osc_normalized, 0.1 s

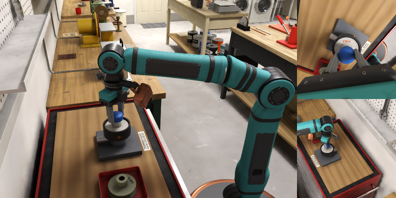R 504 -323 150, 0 0 -100, -93 -37 0, 47. Camera 865 382 687, -50 -70 -51, -81 58 1

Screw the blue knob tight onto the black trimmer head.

[0.000, 0.000, 0.000, 0.002, -0.004, -0.338, 0.33]
